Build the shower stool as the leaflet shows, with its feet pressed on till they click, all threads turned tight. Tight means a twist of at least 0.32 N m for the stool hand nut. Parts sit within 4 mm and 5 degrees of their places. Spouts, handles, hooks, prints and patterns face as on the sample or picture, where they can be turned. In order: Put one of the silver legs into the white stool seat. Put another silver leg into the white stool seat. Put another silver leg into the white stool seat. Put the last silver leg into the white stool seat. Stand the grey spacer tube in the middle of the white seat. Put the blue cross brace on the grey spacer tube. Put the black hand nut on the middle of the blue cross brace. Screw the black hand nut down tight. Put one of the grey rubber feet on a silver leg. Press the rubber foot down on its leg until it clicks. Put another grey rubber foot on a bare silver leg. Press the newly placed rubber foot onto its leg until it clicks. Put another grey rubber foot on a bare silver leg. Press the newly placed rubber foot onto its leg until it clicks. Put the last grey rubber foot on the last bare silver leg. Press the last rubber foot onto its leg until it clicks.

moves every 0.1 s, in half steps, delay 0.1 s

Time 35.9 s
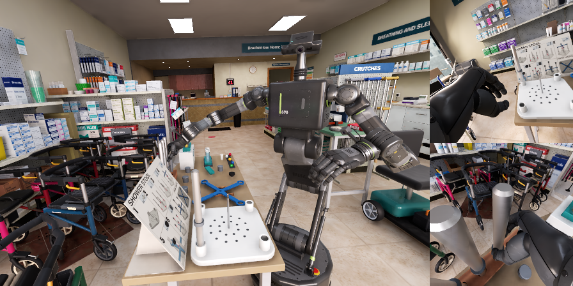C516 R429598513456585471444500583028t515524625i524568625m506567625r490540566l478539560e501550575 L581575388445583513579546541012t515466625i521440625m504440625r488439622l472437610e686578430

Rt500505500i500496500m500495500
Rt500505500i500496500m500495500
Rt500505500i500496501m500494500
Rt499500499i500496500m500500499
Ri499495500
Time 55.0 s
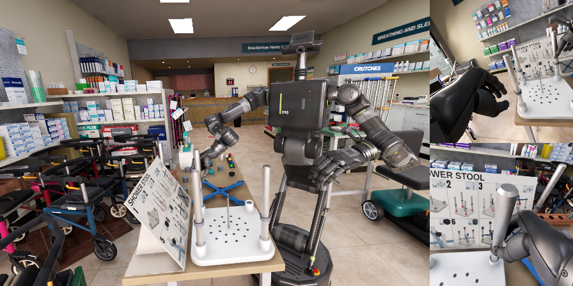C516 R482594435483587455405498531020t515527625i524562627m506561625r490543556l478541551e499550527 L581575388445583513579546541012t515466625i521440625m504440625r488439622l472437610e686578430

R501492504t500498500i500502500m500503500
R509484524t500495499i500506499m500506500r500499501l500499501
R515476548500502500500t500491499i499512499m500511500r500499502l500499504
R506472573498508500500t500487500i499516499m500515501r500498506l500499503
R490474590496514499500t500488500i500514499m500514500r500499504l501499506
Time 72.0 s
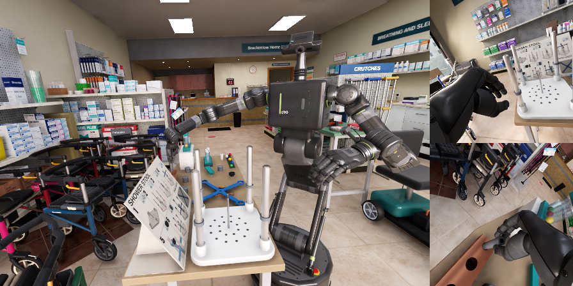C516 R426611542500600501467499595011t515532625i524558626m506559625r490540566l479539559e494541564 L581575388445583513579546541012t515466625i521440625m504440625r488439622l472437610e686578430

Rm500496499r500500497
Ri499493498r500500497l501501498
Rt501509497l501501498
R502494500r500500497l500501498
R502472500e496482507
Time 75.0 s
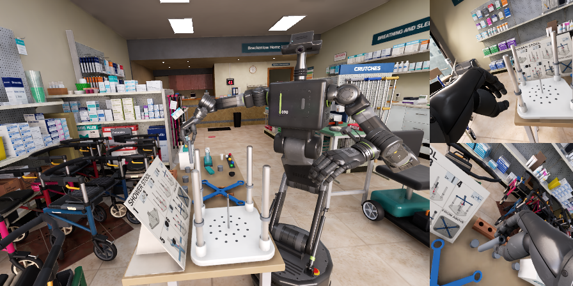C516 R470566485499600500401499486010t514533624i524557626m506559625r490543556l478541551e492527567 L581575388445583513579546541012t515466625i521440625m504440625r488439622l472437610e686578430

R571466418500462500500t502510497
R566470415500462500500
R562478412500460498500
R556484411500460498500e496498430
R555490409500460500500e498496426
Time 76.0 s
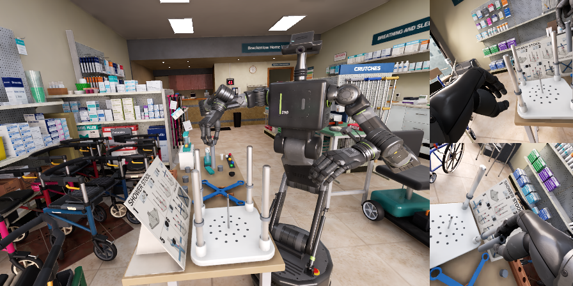C516 R500558439500600500434500425010t515533624i524557626m506559625r490543556l478541551e492529528 L581575388445583513579546541012t515466625i521440625m504440625r488439622l472437610e686578430

R538512400498460500500t502513496i498492497
R536514401498462500500e527500426
R533516407498466500500e531500429
R526518420498470500500e531504437
R516524450498480500500e522512463
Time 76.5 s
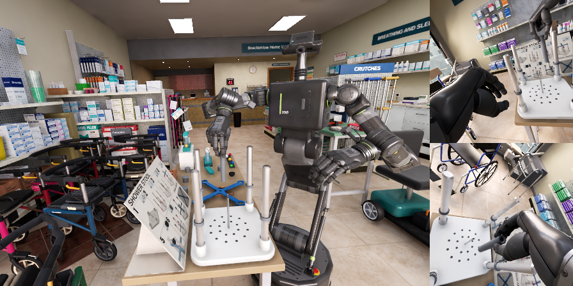C516 R509562413500600501462501408010t515533624i524558626m506559625r490543556l478541551e500530509 L581575387445583513579546541012t515466625i521440625m504440625r488439622l472437610e686578430

R507528477498490500500e511512484
R501518496
hold
hold
R500498502
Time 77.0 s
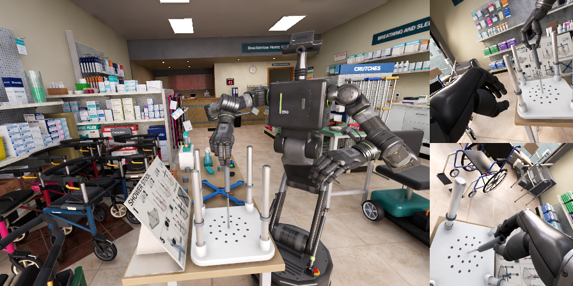C516 R511567408500600500468501405010t515533624i524558626m506559625r490543556l478541551e501531507 L581575388445582513579546541012t515466625i521440625m504440625r488439622l472437610e686578430

R500500502498500500500
R499506506496500499500
R500512510492500498500
R500516508
R499514504
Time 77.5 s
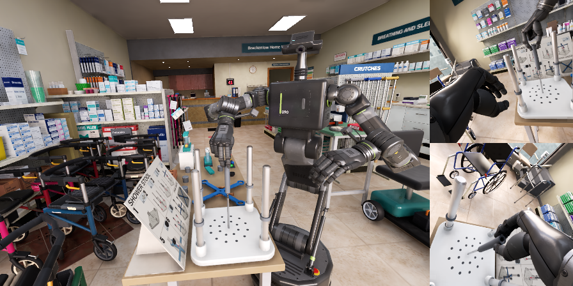C516 R511569408501600497468498405010t515533624i524558626m506559625r490543556l478541551e500534510 L581575387445582514579546542012t515466625i521440625m504440625r488439622l472437610e686578430

R500512502
R500510502
R502506502
hold
hold
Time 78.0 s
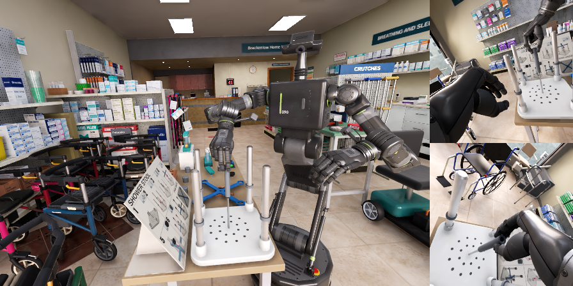C516 R511572408501600497468497405010t515533624i524558626m506559625r490543556l478541551e501535510 L581575387445582513579546542012t515466625i521440625m504440625r488439622l472437610e686578430

R499498504
hold
hold
R499498504
R497498505
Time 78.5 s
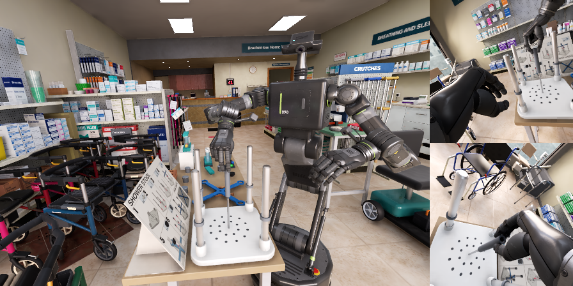C516 R511572408501600497468497405010t515533624i524558626m506559625r490543556l478541551e501535510 L581575388445582513579546541012t515466625i521440625m504440625r488439622l472437610e686578430

hold
hold
hold
hold
hold
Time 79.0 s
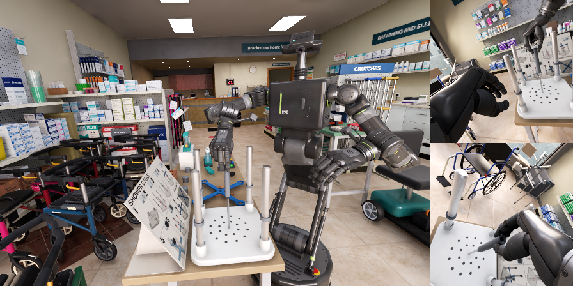C516 R511572409501600497468497405010t515533624i524558626m506559625r490543556l478541551e500535510 L581575388445582513579546541012t515466625i521440625m504440625r488439622l472437610e686578430

hold
hold
R499500504
R499522504t501512496
R499546504
R499570504
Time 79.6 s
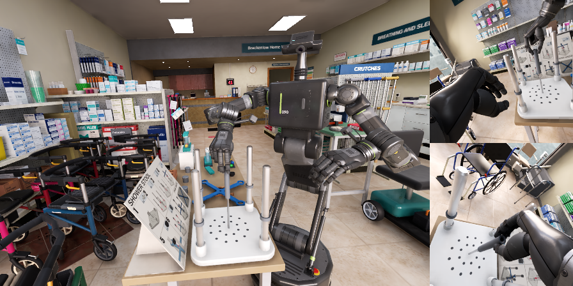C516 R511577409501600497468497405010t515533624i524557626m506559625r490543556l478541551e501538511 L581575388445582513579546541012t515466625i521440625m504440625r488439622l472437610e686578430

R502580502t501511497i499493498
R501586504t501509498i499494498m500496498
R501584504e511534504
R500580502
R499576504t501511497
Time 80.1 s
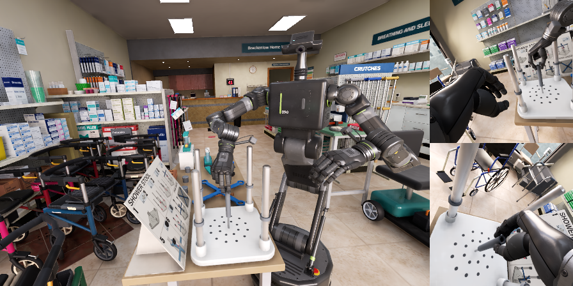C516 R511598409501600497469497405010t515533625i525557626m506559625r490543556l478541551e504547512 L581575388445582513579546542012t515466625i521440625m504440625r488439622l472437610e686578430

R499560504t501512497i498493498m499495498
R499540504t501510497i498494498m500496498
R499520504t501511497i498493498m500495498
hold
Rt501512497i498492497
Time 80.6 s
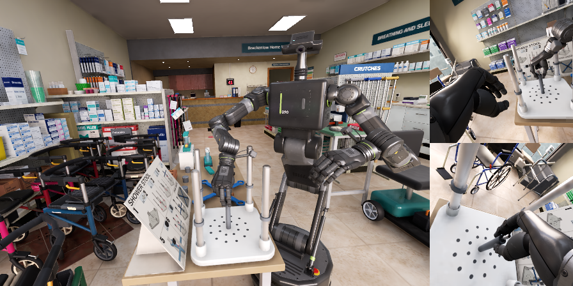C516 R511607409501600497469497405010t515533625i524558626m506558625r490543556l478541551e506552512 L581575388445582513579546541012t515466625i521440625m504440625r488439622l472437610e686578430

Rm499494498
Rt501509498i499494498m500496499
Rt500503499i500498499m500499499
R497498504t500499500i500501500m500501500
R499496504t500499500i500502500m500502500
Rt500498500i499502500m500502500
R500494502t500498500i499502500m500503500
R500490502t500495500i500506500m500506500r500499501l500499501
R500468502t500490500i500514499m500510500r500499504l501498503
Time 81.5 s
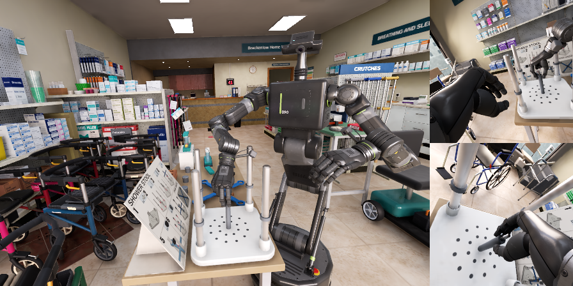C516 R511607409501600497468497405016t515530625i524561626m506562625r490543556l478541551e506551512 L581575387445582513579546542012t515466625i521440625m504440625r488439622l472437610e686578430

R499444504t500486499i499516499m500514500l500498505
R499418514500510498500t500483499i499517499m500517500r500499507l500499503
R501408527503520496500t500483500i499515500m500517500l500500502e477462512
R501416537503530495500t501489500i500510500m500511500r500499505l500500502e476464516
R501434547503534495500r500500502
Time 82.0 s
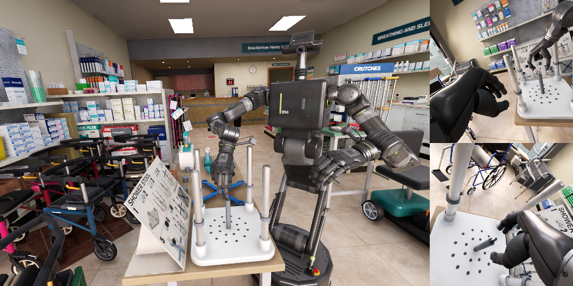C516 R511590412502600497460498408060t514509624i523584625m506584625r490541564l478539556e501544514 L581575388445582513579546541012t515466625i521440625m504440625r488439622l472437610e686578430

R501456555504538493500r500500502
R498468561504538493500r500500501l501500502
R499486567505538493500
R498500571505536493500
R497516579506538491500l500500501
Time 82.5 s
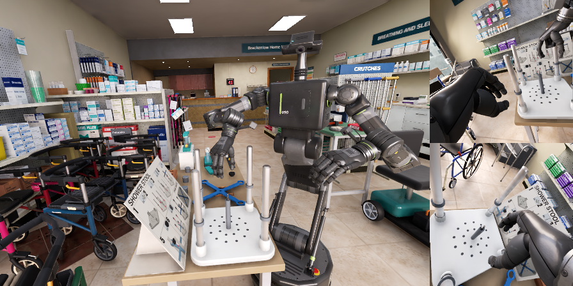C516 R511582427508600499432504427066t515506624i524587625m506587625r490540566l479539559e498543522 L581575388445582513579546541012t515466625i521440625m504440625r488439622l472437610e686578430

R497532587508538491500
R496548591508538491500
R494556593507536493500e496520560
R494560593505536495500
R492560590504538499500
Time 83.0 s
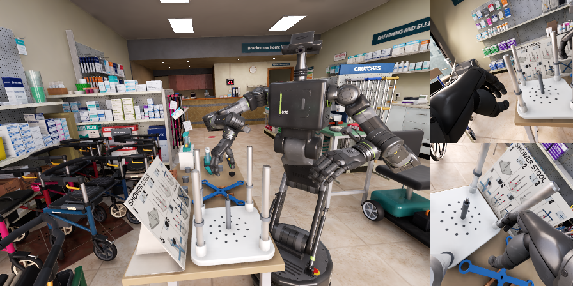C516 R510592449514599500412513454066t515506624i524587625m506587625r490540566l479539559e497549537 L581575388445582513579546541012t515466625i521440625m504440625r488439622l472437610e686578430

R493560586504538501500
R490556580503538505500
R490554573503536507500
R488552569504536509500
R487552565506536513500
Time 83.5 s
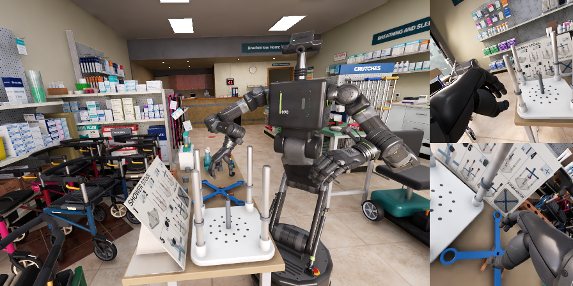C516 R507608470511599498402510486066t515506624i524587625m506587625r490540566l479539559e499555549 L581575388445582513579546541012t515466625i521440625m504440625r488439622l472437610e686578430

R488556559506534513500e511520516
R490566549504530511500
R491570537504522509500
R496560522503512507500
R498544508502506502500
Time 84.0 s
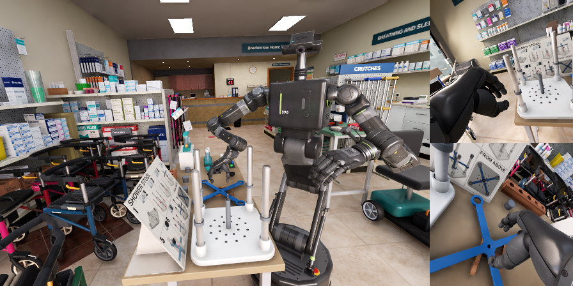C516 R504624482501600500401501511066t515506624i524587625m506587625r490540566l479539559e503562553 L581575388445583513579546541012t515466625i521440625m504440625r488439622l472437610e686578430

R500522502
R500506500
hold
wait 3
R500498498
hold
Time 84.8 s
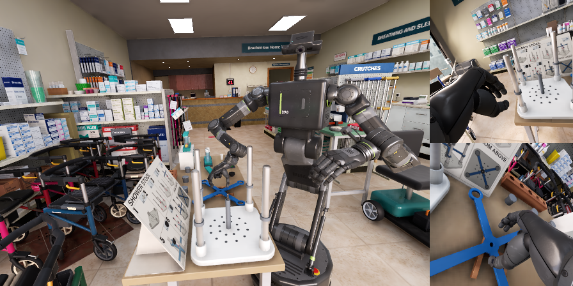C516 R504628483500600500401500513066t515506624i524587625m506587625r490540566l479539559e504563552 L581575388445583513579546541012t515466625i521440625m504440625r488439622l472437610e686578430

R500498498
hold
hold
R500520502t500504500i500497500m500497500
R501538504500500502500t500506500i500495500m500495500
R501544504i500495500m500495500
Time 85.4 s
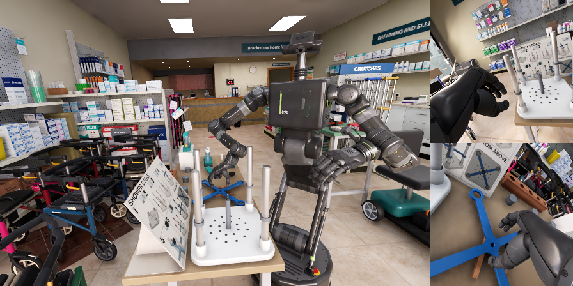C516 R504631482500600500401500513063t515508624i524586625m506586625r490540566l479539559e505565552 L581575388445582513579546541012t515466625i521440625m504440625r488439622l472437610e686578430

R500532502t499505500i500495500m500495500e505506497
R500518500t499504500i500495500m500495500
Rt500504500i500495500m500495500
Rt500504500i500495500m500495500
Rt500504500i500495500m500495500
